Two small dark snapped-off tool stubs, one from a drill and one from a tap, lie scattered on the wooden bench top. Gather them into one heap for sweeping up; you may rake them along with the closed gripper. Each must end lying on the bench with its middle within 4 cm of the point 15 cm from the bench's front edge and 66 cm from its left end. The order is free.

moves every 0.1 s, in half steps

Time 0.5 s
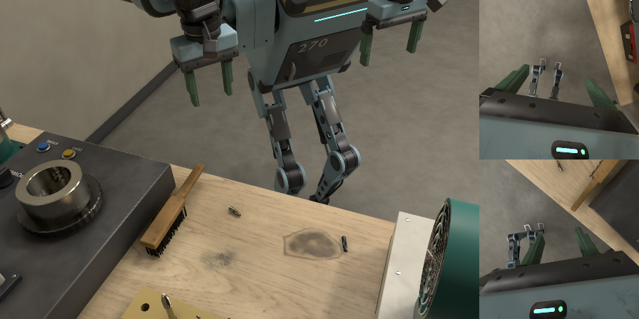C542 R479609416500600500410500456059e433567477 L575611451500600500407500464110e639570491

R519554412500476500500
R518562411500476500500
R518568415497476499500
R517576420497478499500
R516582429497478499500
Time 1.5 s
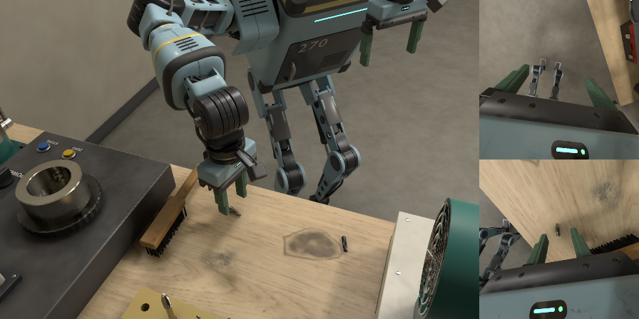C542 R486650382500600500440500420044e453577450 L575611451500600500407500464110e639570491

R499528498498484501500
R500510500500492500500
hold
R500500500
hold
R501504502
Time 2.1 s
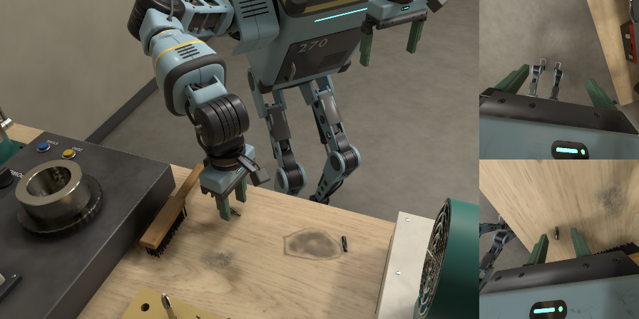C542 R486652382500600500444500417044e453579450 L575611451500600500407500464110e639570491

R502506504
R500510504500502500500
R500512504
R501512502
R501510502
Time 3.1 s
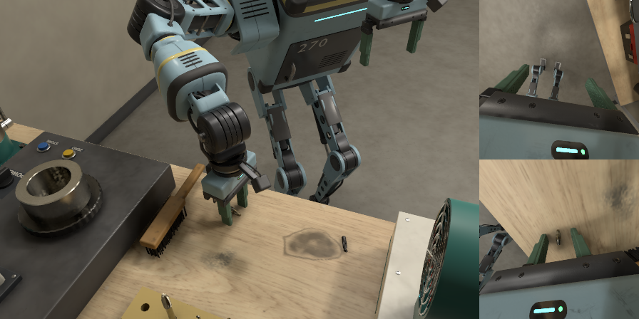C542 R486657383500600500443500417044e452580449 L575611452500600500407500464110e639570491

hold
hold
hold
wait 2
R500500500500500500460
R500500500500500500460
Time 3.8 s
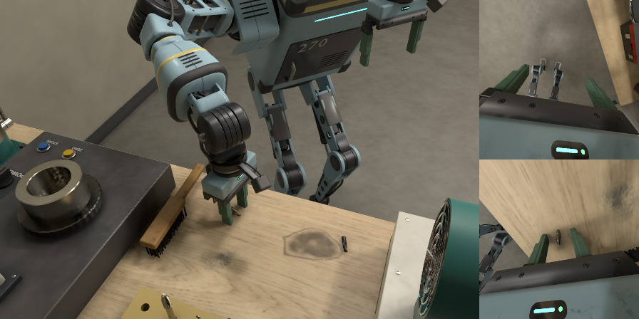C542 R486657383500600500444500417035e452580449 L575611451500600500407500464110e639570491

R500500500500500500464
hold
hold
hold
hold
R501492497500506500500
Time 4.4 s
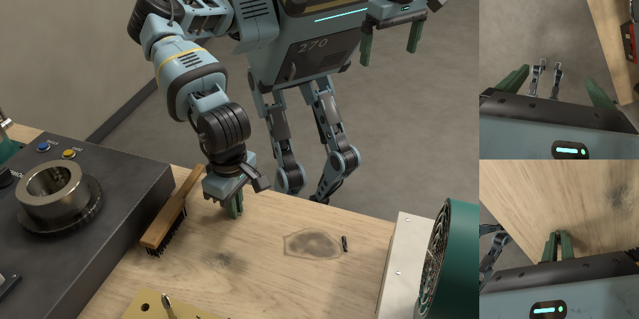C542 R486657383500600500444500417008e452580449 L575611451500600500407500464110e639570491

R504478494500512500500
R513466476500522500500
R524464455500532500500
R534474438500536500500
R539486430498538501500
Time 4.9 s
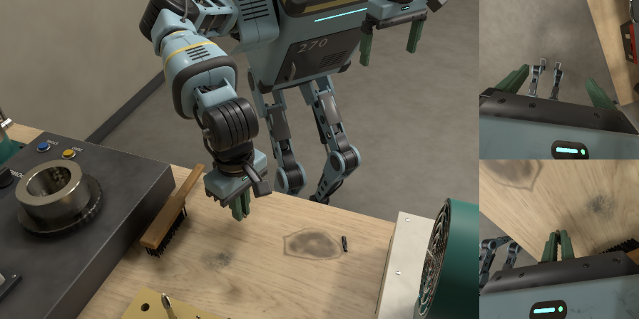C542 R491650375500600500426500432008e462579444 L575611451500600500407500464110e639570491

R536502433498538501500e577538457
R533514441499538498500e568554462
R524524455499538498500e556556468
R517528467500538500500
R508526480498538501500
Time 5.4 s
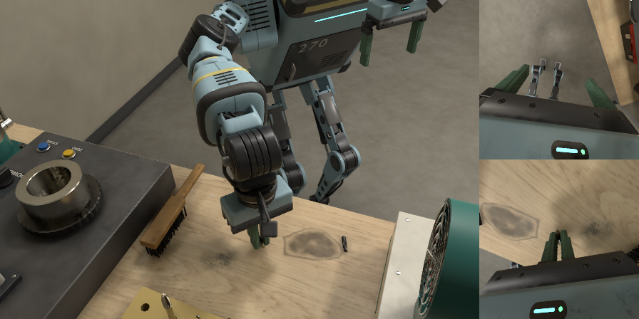C542 R498654361500600501407500462008e480591435 L575611451500600500407500464110e639570491

R505522491498536501500
R501514497500526500500
R499506498500512500500
hold
R500498500
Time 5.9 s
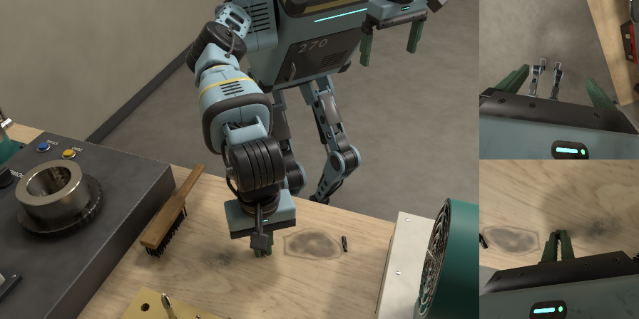C542 R499657359500600500402500481008e482594434 L575611451500600500407500464110e639570491

hold
hold
hold
hold
R500500500500500500512
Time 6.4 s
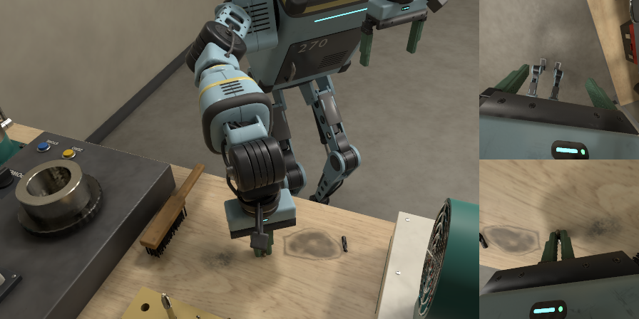C542 R499657359500600500402500481008e482593434 L575611451500600500407500464110e639570491

hold
hold
hold
R503498501
R512482501e498502501
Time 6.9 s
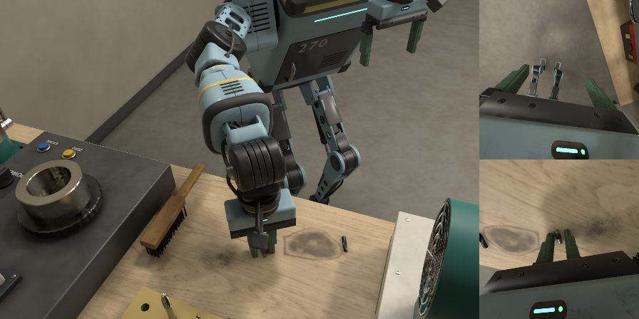C542 R499657359500600500402500481020e482593434 L575611451500600500407500464110e639570491

R528464502497502499500e497498499
R558460500486508498500e486478507
R590466502472514498523
R608474502466518499500e494462510
R610492502468520498500e513484503
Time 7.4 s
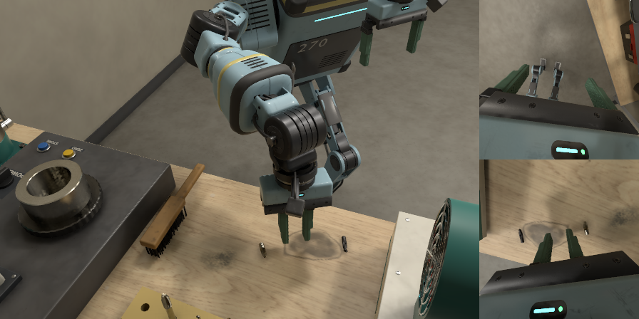C542 R517648360499599483401498490034e480587436 L574611451500600500407500464110e639570491

R604504498467518496500e516502497
R589514499465518497500e510522493
R562520499464518495500e499524494
R533520495467518496500
R513510496479512497500
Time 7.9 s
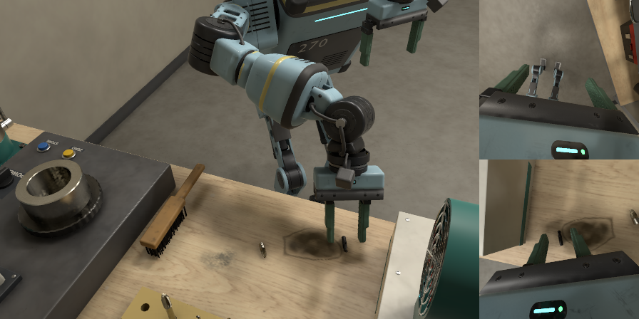C542 R537651359496588453400500507043e482590435 L575611451500600500407500464110e639570492

R504506500
hold
hold
hold
hold
R496510502
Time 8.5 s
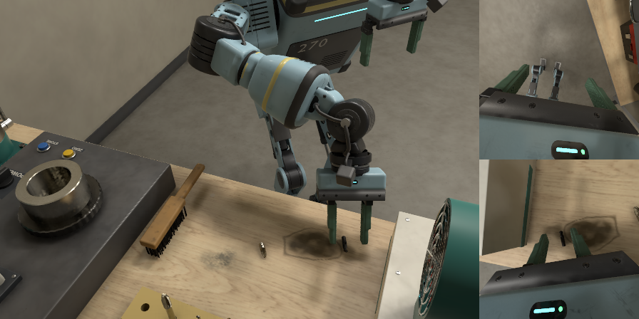C542 R537652359496587450400501509043e482590435 L575611451500600500407500464110e639570491

R493518504
R493520504
R496516502
hold
hold
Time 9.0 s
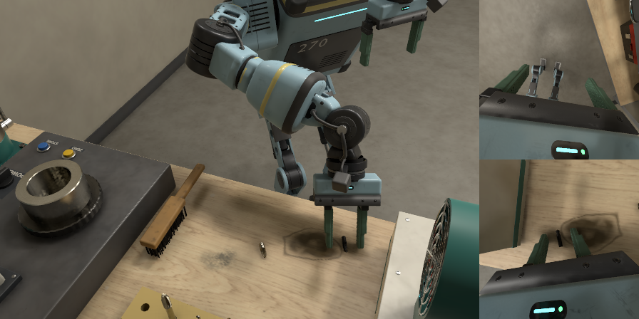C542 R536656359496587450400500509043e481591435 L575611451500600500407500464110e639570491

hold
R500502500501500502460
R500502500501500502460
R500500500500500500460
R500500500500500500472
hold
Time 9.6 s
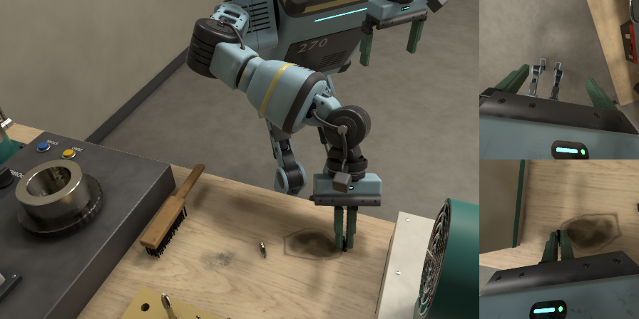C542 R536656359495587451400500509006e481591435 L575611451500600500407500464110e639570491

hold
R495490498
R486474498
R460462495
R427464492
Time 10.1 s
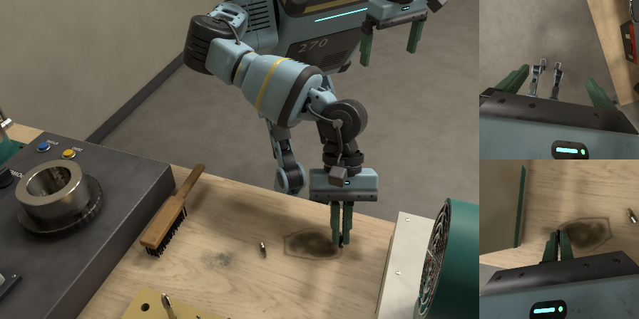C542 R532651359495587451400500509006e478589436 L575611451500600500407500464110e639570491

R406478491
R403498490
R415516491498500501500
R436526492
R457530494e472520507
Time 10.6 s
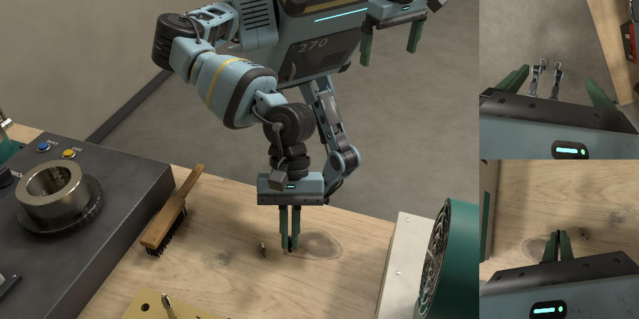C542 R510652357495586450400500509006e462590441 L575611451500600500407500464110e639570491

R479530497e486518503
R493522499e494512501
hold
hold
hold
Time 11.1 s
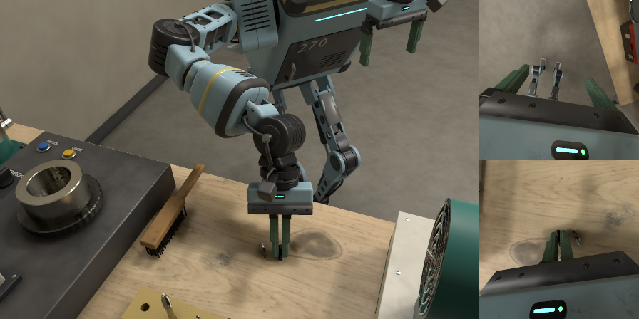C542 R507656356495586450400500509006e460593441 L574611451500600500407500464110e639570491

R500500500500500500515
hold
hold
hold
R500488500
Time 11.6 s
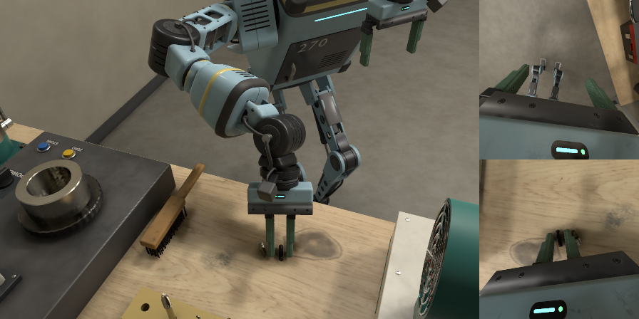C542 R507656356495586450400500509021e460593441 L575611451500600500407500464110e639570491

R499468503
R500442513
R500418527
R501406542501500502540
R500408558501500502540
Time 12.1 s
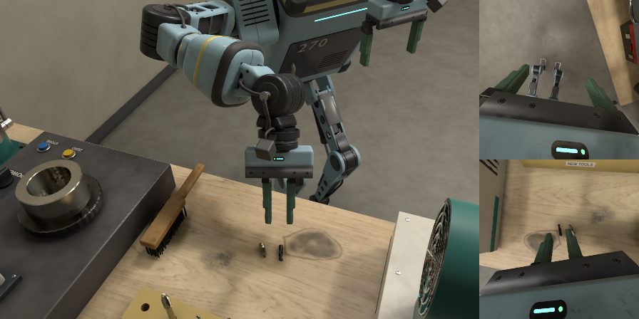C542 R507637363495586450400499509032e457585445 L575611451500600500407500464110e639570491

R501418569500500500540
R500430576500500500540e462480532
R499444570502500499540e469486527
R500462554503500501540e477490520
R500478531500500500527
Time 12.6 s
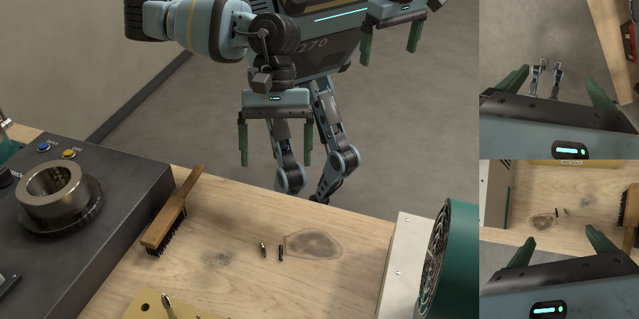C542 R507622379495586450400500508097e448579452 L574611451500600500407500464110e639570491

R500494513
hold
hold
hold
hold
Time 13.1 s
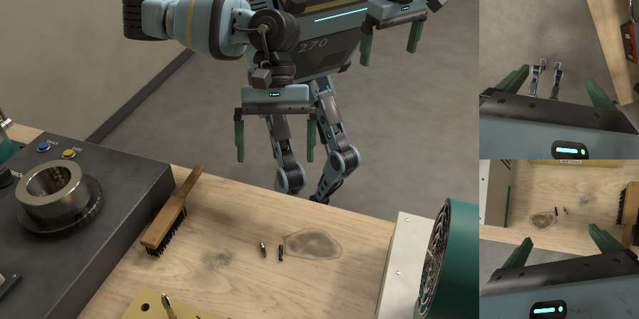C542 R507621381495586450400500509110e447579453 L575611451500600500407500464110e639570491

hold
hold
hold
hold
hold
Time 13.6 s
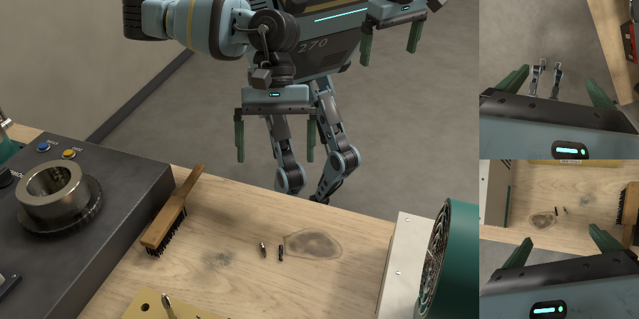C542 R507621381495586450400500509110e447579453 L575611451500600500407500464110e639570491

done
